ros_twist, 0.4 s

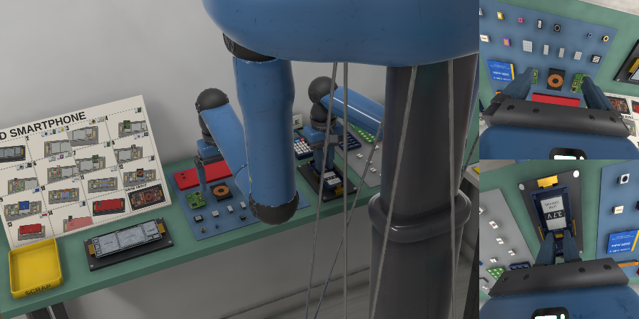R 366 -44 42, 0 0 -100, 0 100 0, 20. L 373 239 82, 0 0 -100, 0 100 0, 94. Base. Camera -842 538 1006, 79 -23 -57, -34 -94 -9

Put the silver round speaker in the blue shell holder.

right_twist: {linear: {x: -0.016, y: -0.070, z: 0.052}, angular: {x: 0.00, y: 0.00, z: -0.48}}
right_gripper: {position: 0.029}
left_twist: {linear: {x: 0.000, y: 0.000, z: 0.000}, angular: {x: 0.00, y: 0.00, z: 0.00}}
left_gripper: {position: 0.094}
cmd_vel: {linear: {x: 0.000, y: 0.000}, angular: {z: 0.000}}
